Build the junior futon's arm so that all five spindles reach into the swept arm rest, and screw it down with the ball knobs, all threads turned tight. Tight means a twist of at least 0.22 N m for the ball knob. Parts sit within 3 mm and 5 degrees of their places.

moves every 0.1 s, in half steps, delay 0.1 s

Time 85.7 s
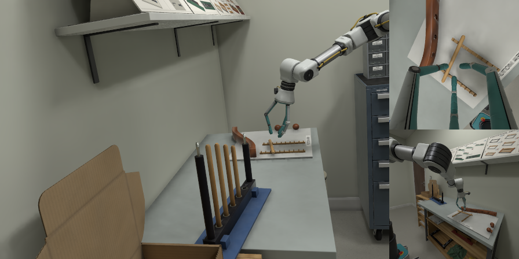C515 R576621640474596510593528477034t500477699i520511699m480512700e682521636

R502524518
hold
hold
hold
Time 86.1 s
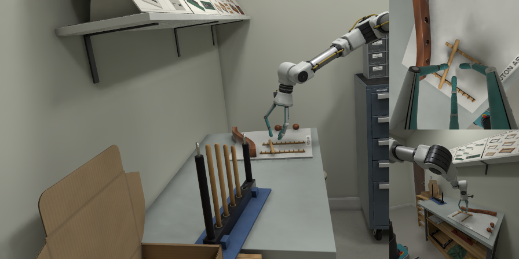C515 R577625644475597506593526473034t500477699i520511699m480512700e681523635

hold
R498490496499500496500
R489482493497496492500
R476476487494492483500
R467474478492486473500e423530480
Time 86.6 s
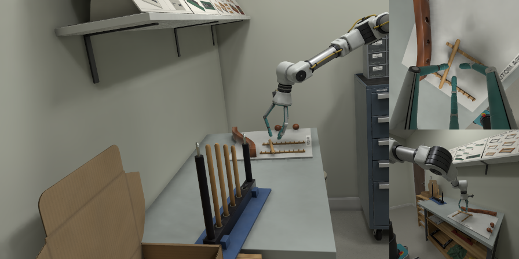C515 R576624643477597506594523474034t500477699i520511699m480512700e680523635

R464478470492480467500
R468484468495478464500
R476496473496482472500
R488506481500488482500
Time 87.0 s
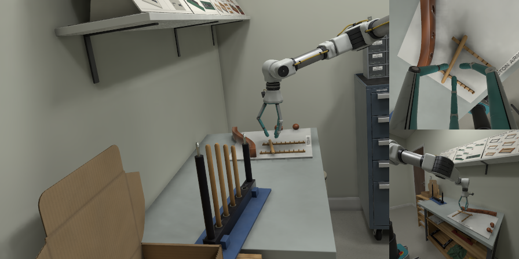C515 R572622639494600500598506483034t500477699i520511699m480512700e668528631

R495508491501494490500
hold
hold
hold
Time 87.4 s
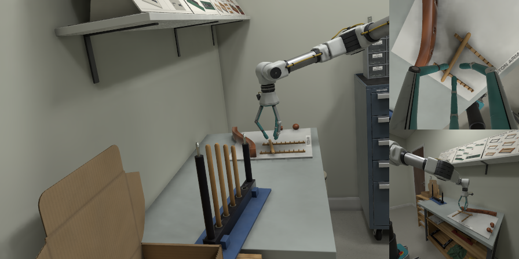C515 R571623638500600500599500487034t500477699i520511699m480512700e661531628

hold
R502500500
R502506504
R504518512500498502500
R504528516
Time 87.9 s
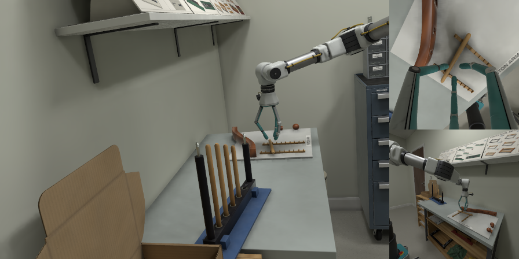C515 R570624638500600500599500487034t500477699i520511699m480512700e660531628

R504536516
R502540512500498500500
R501538506
R502534502
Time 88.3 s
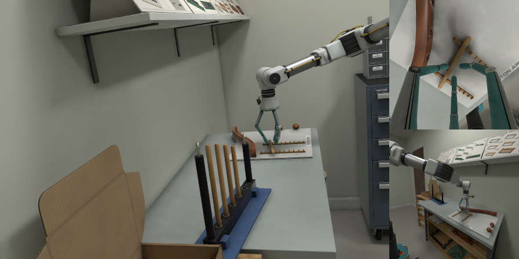C515 R571630641500600500599500488034t500477699i520511699m480512700e660533627

R502524500
R504514498
hold
hold
